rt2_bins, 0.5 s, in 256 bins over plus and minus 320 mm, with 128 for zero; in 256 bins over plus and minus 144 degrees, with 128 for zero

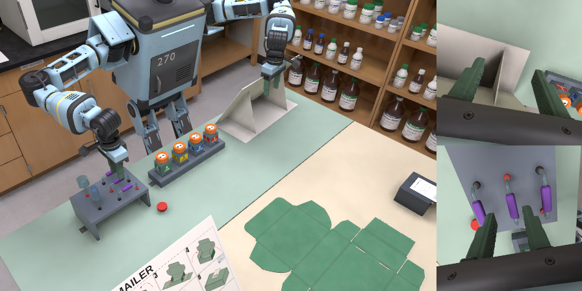R 394 -509 170, 0 0 -100, -100 0 0, 34. L 502 159 262, 0 0 -100, 12 -99 0, 62. Base. Camera 1244 -887 1044, -53 54 -65, 70 71 2

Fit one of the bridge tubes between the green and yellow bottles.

0 128 127 127 128 128 128 176 128 128 128 128 128 128 110 128 128 128
